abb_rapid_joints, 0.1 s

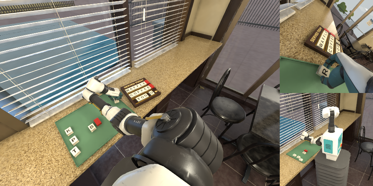R joints 39 9 53 -28 -107 110, 493 -417 50, 0 -1 -100, -53 -85 1, 29, tips 15 25 124, 24 69 125, 6 69 125, -10 40 61, -21 40 55. Torso joints 442. Base. Head -56 46. Camera 38 -71 676, 39 -58 -72, -83 -56 0
MoveAbsJ [38.9,9.2,53.0,-27.7,-107.3,110.5], vmax, fine, tool0;
g_MoveTo 29.0;
Set_thumb [15.2,24.8,124.1];
Set_index [23.6,68.8,125.0];
Set_middle [6.5,68.9,125.0];
Set_ring [-9.7,40.3,60.5];
Set_little [-21.1,39.6,54.6];
Set_torso [442.4];
Set_base [0.0,0.0,0.0];
Set_head [-56.0,45.9];

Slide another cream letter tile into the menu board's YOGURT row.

MoveAbsJ [36.3,11.8,59.6,-26.3,-109.9,106.6], vmax, fine, tool0;
g_MoveTo 14.4;
Set_thumb [16.3,40.3,120.7];
Set_index [22.6,60.6,123.1];
Set_middle [6.3,62.1,122.4];
Set_ring [-9.8,40.4,59.3];
Set_little [-20.7,39.5,53.9];
Set_base [0.1,0.0,0.0];
Set_head [-55.9,45.8];
